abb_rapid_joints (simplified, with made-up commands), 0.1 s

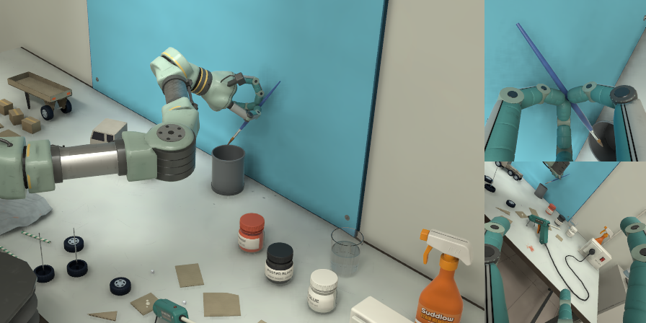R joints 31 50 -19 117 141 -64 49, 437 -123 959, 13 99 -7, 98 -12 16, 142, tips 0 -82 147, 71 41 147, -71 41 147. L joints 90 26 80 92 116 107 140, 428 778 983, 71 51 -49, 43 -86 -28, 3, tips 0 12 133, 7 -6 132, -6 -6 133. Torso joints 221. Camera 870 -841 1802, -25 83 -50, 95 30 3
T_ROB_R: MoveAbsJ [31.0,49.5,-19.2,116.8,141.3,-63.6,49.3], v10, fine, tool0;
T_ROB_R: g_MoveTo 142.1;
T_ROB_R: Set_thumb [0.0,-81.8,146.7];
T_ROB_R: Set_index [70.7,40.8,146.7];
T_ROB_R: Set_middle [-70.7,40.8,146.7];
T_ROB_L: MoveAbsJ [89.8,25.5,79.9,92.1,115.9,106.8,140.3], v10, fine, tool0;
T_ROB_L: g_MoveTo 3.4;
T_ROB_L: Set_thumb [0.0,11.9,132.5];
T_ROB_L: Set_index [6.5,-5.6,132.3];
T_ROB_L: Set_middle [-6.3,-5.9,132.7];
Set_torso [221.4];

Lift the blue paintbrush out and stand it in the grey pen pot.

T_ROB_R: MoveAbsJ [31.0,49.5,-19.2,116.7,141.4,-63.7,49.3], v10, fine, tool0;
T_ROB_L: MoveAbsJ [89.6,26.0,80.3,92.5,116.9,105.1,141.6], v150, fine, tool0;
T_ROB_L: g_MoveTo 0.0;
T_ROB_L: Set_thumb [0.0,6.6,129.8];
T_ROB_L: Set_index [2.5,-1.2,128.4];
T_ROB_L: Set_middle [-1.6,-1.1,127.9];
